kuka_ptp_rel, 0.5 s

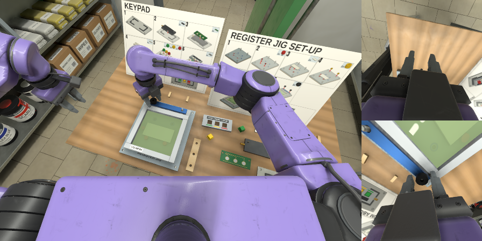R joints 82 -3 95 76 -61 -115 -103, 455 117 940, 0 0 -100, -63 78 0, 42. L joints 162 91 27 124 53 121 -115, 389 375 1012, 0 0 -100, 95 -30 0, 36. Torso joints 754. Base. Head 0 64. Camera 112 0 1449, 44 0 -90, 0 -100 0

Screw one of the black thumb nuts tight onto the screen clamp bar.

R: PTP_REL {A1 0.10, A2 -0.06, A3 0.03, A4 -0.08, A5 0.13, A6 -0.08, A7 0.00}
R: GRIP(25.7)
